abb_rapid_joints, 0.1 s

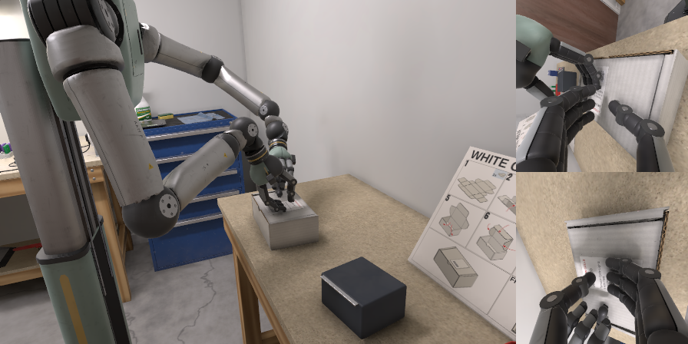R joints 10 18 -53 113 19 -89 -146, 465 -39 960, 42 2 -91, -91 -4 -42, 15, tips 0 -19 145, 23 14 146, 0 14 146, -23 14 146. L joints 66 39 -104 85 -29 32 48, 474 35 968, -18 -80 -57, -10 59 -80, 19, tips 0 19 145, 23 -18 147, 0 -18 147, -23 -18 147. Torso joints 921. Base. Camera 252 -929 1367, 15 93 -33, 98 -19 -7
T_ROB_R: MoveAbsJ [10.5,18.0,-53.0,112.7,19.3,-88.9,-146.4], vmax, fine, tool0;
T_ROB_R: g_MoveTo 15.1;
T_ROB_R: Set_thumb [0.0,-18.6,144.7];
T_ROB_R: Set_index [23.0,14.1,146.0];
T_ROB_R: Set_middle [0.0,14.2,146.0];
T_ROB_R: Set_ring [-23.0,14.3,146.0];
T_ROB_L: MoveAbsJ [66.2,39.4,-103.9,84.5,-29.3,32.3,48.4], vmax, fine, tool0;
T_ROB_L: g_MoveTo 19.3;
T_ROB_L: Set_thumb [0.0,19.1,144.8];
T_ROB_L: Set_index [23.0,-18.0,146.8];
T_ROB_L: Set_middle [0.0,-17.9,146.6];
T_ROB_L: Set_ring [-23.0,-17.7,146.6];
Set_torso [920.9];
Set_base [0.0,0.0,0.0];

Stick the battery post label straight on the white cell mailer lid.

T_ROB_R: MoveAbsJ [10.3,20.4,-56.3,114.6,19.7,-89.2,-143.4], vmax, fine, tool0;
T_ROB_R: g_MoveTo 24.9;
T_ROB_R: Set_thumb [0.0,-18.2,144.6];
T_ROB_R: Set_index [23.0,23.1,149.0];
T_ROB_R: Set_middle [0.0,24.2,149.0];
T_ROB_R: Set_ring [-23.0,23.2,148.9];
T_ROB_L: MoveAbsJ [64.9,38.9,-103.9,82.4,-28.2,34.7,47.2], vmax, fine, tool0;
T_ROB_L: g_MoveTo 26.0;
T_ROB_L: Set_thumb [0.0,25.9,145.7];
T_ROB_L: Set_index [23.0,-18.3,146.9];
T_ROB_L: Set_middle [0.0,-18.1,146.7];
T_ROB_L: Set_ring [-23.0,-17.9,146.7];
Set_torso [918.8];
Set_base [-0.1,0.0,0.0];
